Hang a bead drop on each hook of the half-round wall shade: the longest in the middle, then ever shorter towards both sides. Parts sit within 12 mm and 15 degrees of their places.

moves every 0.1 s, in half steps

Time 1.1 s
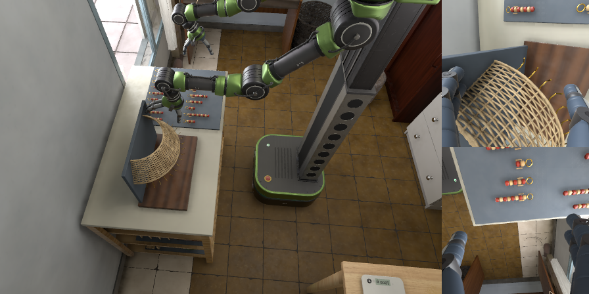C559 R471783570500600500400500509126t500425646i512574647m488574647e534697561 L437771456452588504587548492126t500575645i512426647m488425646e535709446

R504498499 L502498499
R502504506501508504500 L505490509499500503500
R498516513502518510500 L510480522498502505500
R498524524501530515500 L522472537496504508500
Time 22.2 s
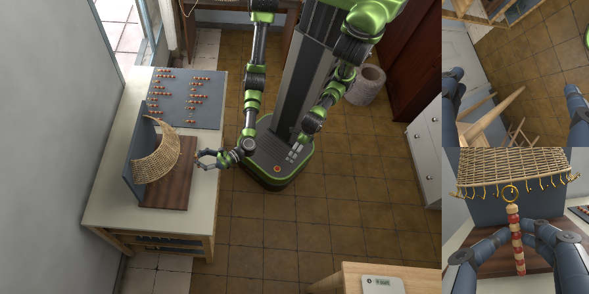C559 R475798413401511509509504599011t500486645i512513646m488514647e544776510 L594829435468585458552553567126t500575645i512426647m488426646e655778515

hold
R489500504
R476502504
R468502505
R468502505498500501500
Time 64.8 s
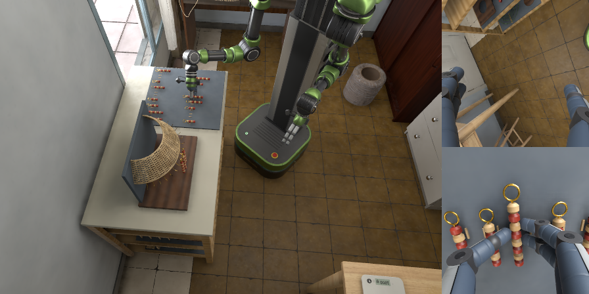C559 R462828531500600499508501600011t500487644i512514646m488514646e542789582 L593829462468585458551553568126t500575645i512426647m488426646e653778542

R501462502
R501458502
R500470500
hold
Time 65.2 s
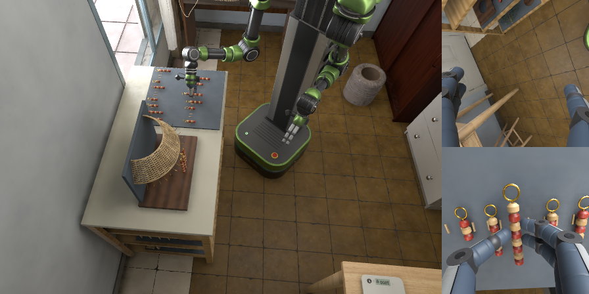C559 R462823531500600499508501600011t500487644i512514646m488514646e541789581 L593829462468585458551553568126t500575645i512426647m488426646e653778542

R502496499
hold
hold
R499492492495498508500i500498499
R496484482486496516500t500502500
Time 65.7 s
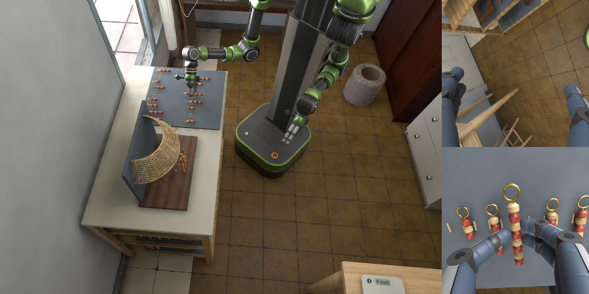C559 R462822530499600498508502600011t500487644i512514646m488514646e541789581 L593829462468585458551553568126t500575645i512426647m488426646e653778542

R494478470479492525500t500501500
R493474462473490531500i500498500
R491474452472490534500
R492474448472490534500i500499500m500499500
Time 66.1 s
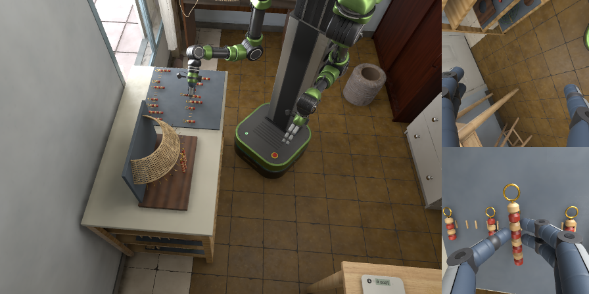C559 R460818525484598485502515599011t500486645i512514646m488514646e547790583 L593829462468585458551553568126t500575645i512426647m488426646e653778542

R490478442472490534500
R490480438470490536500
R491484433470490536500m500498499
R494488430472490535500
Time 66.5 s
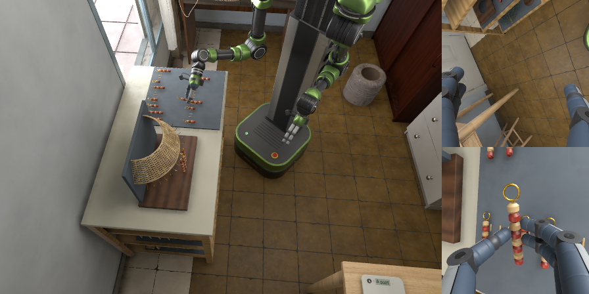C559 R458814511464586465489534594011t500486645i512514647m488515646e551790586 L593829462468585458551553568126t500575645i512426647m488426646e653778542

R495490427472490535500
R498492424475490537500
R501492419476490539500
R505492413478492540500
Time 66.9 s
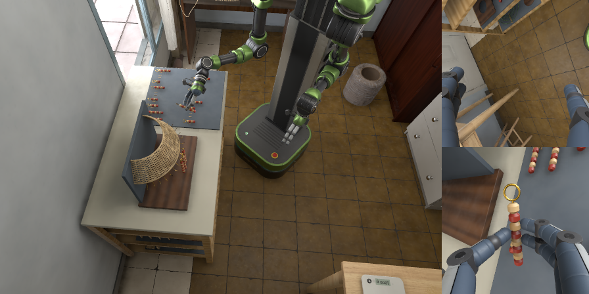C559 R457812497449569449474544586011t500486645i512514647m488514646e553789587 L593829462468585458551553568126t500575645i512426647m488426646e653778542

R508492410481494541500
R514492408483498542500
R519492404488500543500
R522490401492502543500
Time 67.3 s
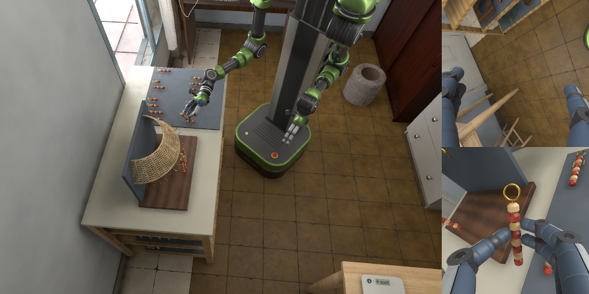C559 R458810480434548442461544581011t500486645i512514647m488514646e550790586 L593829462468585458551553568126t500575645i512426647m488426646e653778542

R525488398497506544500
R529488398502508542500
R533484397506512540500
R537482395510516541500
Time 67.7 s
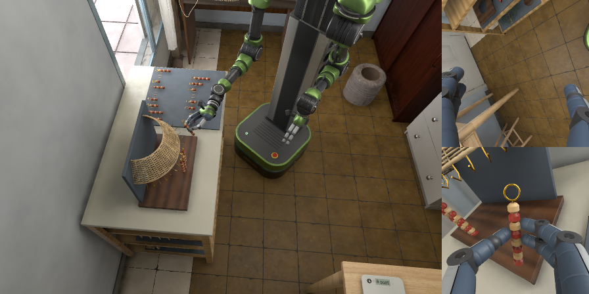C559 R463808461421529446455533583011t500486645i512514647m488514646e544789579 L593829462468585458551553568126t500575645i512426647m488426646e653778542

R539478397514522538500
R539476401516526533500
R534474407518528527500
R527474416521530522500
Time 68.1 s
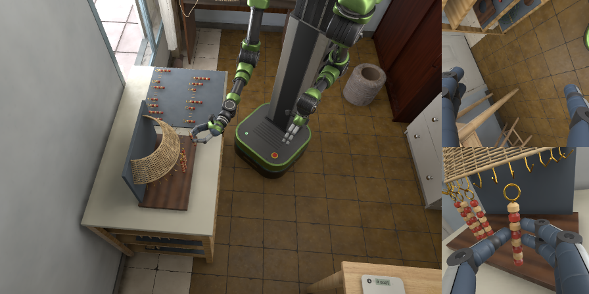C559 R469803443409515461463516592011t500486645i512514647m488514646e540787562 L593829462468585458551553568126t500575645i512426647m488426646e653778542

R519472429521528518500
R513474447519524512500
R507482468513514506500
R504490488
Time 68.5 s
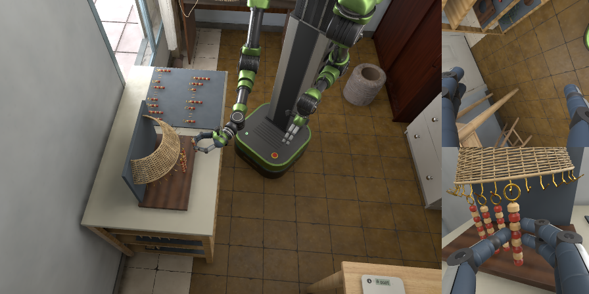C559 R472799432403510477477502597011t500486645i512514647m488514646e540781546 L593829461468585458551553568126t500575645i512426647m488426646e653778542

R500496500
hold
R499498503499500498500
hold
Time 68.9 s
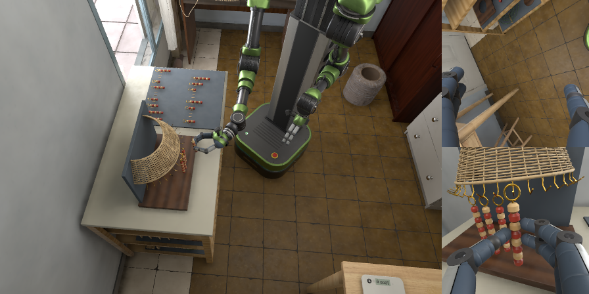C559 R472799432403510477477501597011t500486645i512514647m488514646e540781545 L593829462468585458551553568126t500575645i512426647m488426646e653778542

hold
hold
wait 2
R499498504
hold
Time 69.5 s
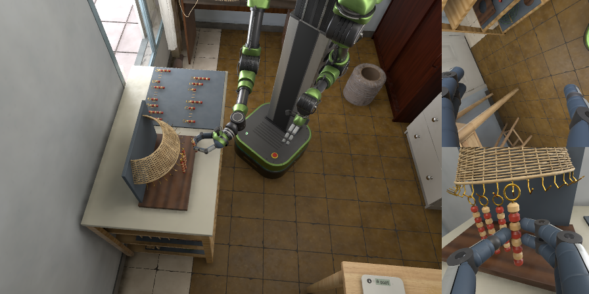C559 R472799432403511477477501597011t500486645i512514647m488514646e540781545 L593829461468585458551553568126t500575645i512426647m488426646e653778542

R499498504
hold
hold
R487500500501500502500
R473500497503500503500
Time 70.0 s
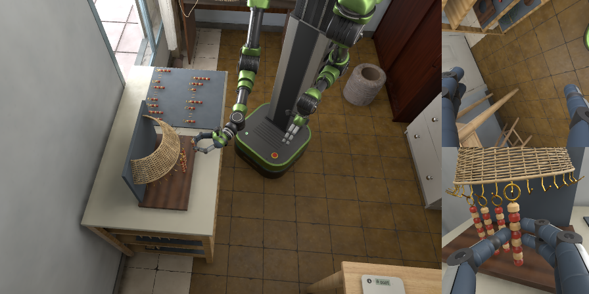C559 R471799432403510477477501597011t500486645i512514647m488514646e539781545 L593829461468585458551553568126t500575645i512426647m488426646e653778542

R466502493
R466502493
R471506496
R473506497
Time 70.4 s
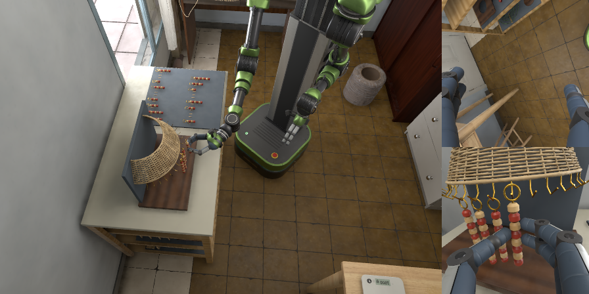C559 R465800430403510478477499597011t500486645i512514647m488514646e537779543 L593829461468585458551553568126t500575645i512426647m488426646e653778542

R480510497
R482512498
R485514499
R489512500
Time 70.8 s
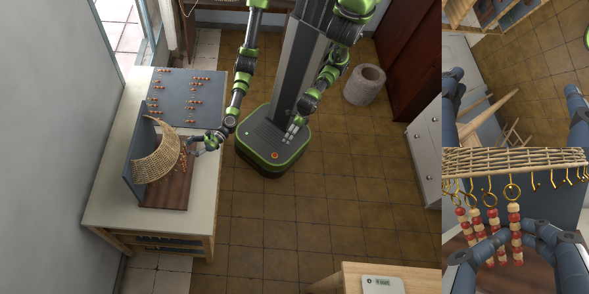C559 R461802430403510478477499597011t500486645i512514647m488514646e535778540 L593829461468585458551553568126t500575645i512426647m488426646e653778542

hold
hold
R501500502
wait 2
R503498503m500499500
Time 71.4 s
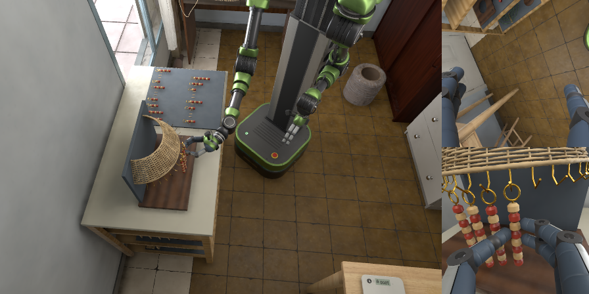C559 R461803429403510477477499597011t500486645i512514647m488514646e535778540 L593829461468585458551553568126t500575645i512426647m488426646e653778542

R506498504t500501500i500499500m500499500
R517498507t500499500i500501500m500501500
R529498509t500498500i500502500m500502500
R547498513
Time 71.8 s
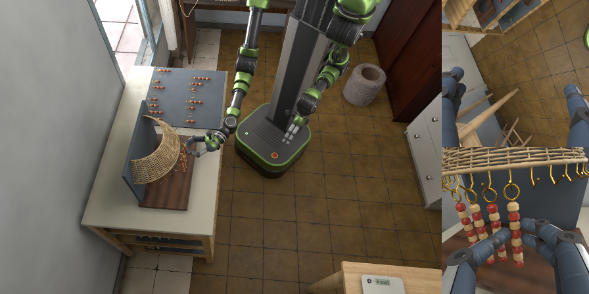C559 R463803430403510477477499597013t500485645i512515647m488515646e536779541 L593829461468585458551553568126t500575645i512426647m488426646e653778542

R560498519
R555508535495492498500t500499500i500501500
R536516553489484493500t500498501
R512524574485476488500
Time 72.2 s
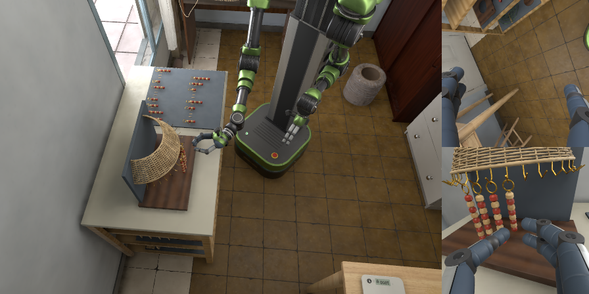C559 R473805435404511473473502596016t500484645i512517647m488516646e540783550 L593829461468585458551553568126t500575645i512426647m488426646e653778542

R494526589483472483500
R480528605484470478500
R473526614484470474500
R472522623487474469500
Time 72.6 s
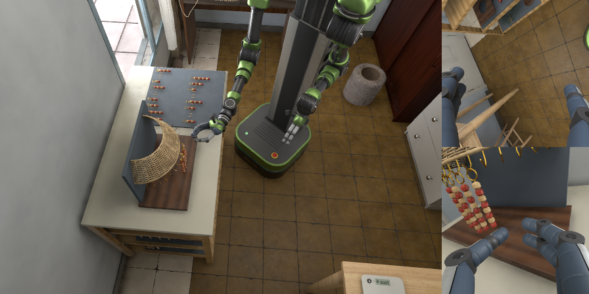C559 R470810452413520455457516589017t500483646i512517647m488516646e543789572 L593829462468585458551553568126t500575645i512426647m488426646e653778542

R473516627488478466500
R474514628493482462500
R476512628498488460500
R478510627504492458500
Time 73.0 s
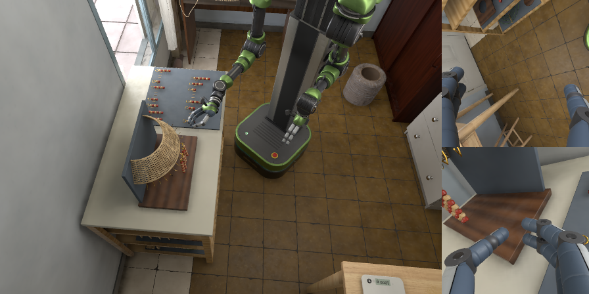C559 R465814475426536443452532582017t500483646i512517647m488516646e551789588 L593829462468585458551553568126t500575645i512426647m488426646e653778542

R482508628509498459500
R484504627512502457500
R487500624515504459500
R491498622517508460500
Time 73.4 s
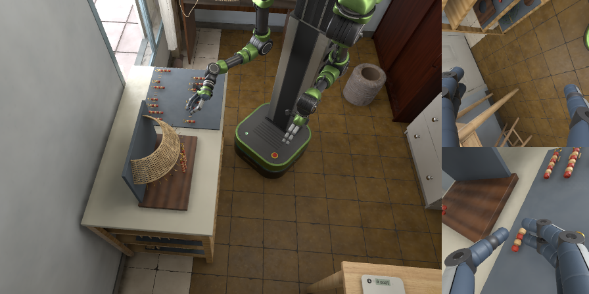C559 R462815498439558446461538584017t500483646i512517647m488516646e560788593 L593829462468585458551553568126t500575645i512426647m488426646e653778542

R497500620520510461500
R500500617522512460500
R503500616524512461500
R507500614525514463500
